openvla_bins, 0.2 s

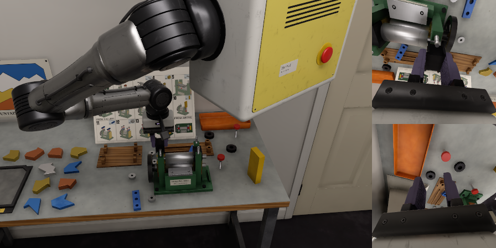R 202 -118 1287, 1 82 57, 56 47 -68, 35. L -86 55 1040, 1 82 57, -100 6 -7, 29. Base. Camera 830, -1 -82 -57

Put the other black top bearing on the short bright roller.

128 128 128 128 128 128 94 128 133 131 128 128 128 1 128 128 128
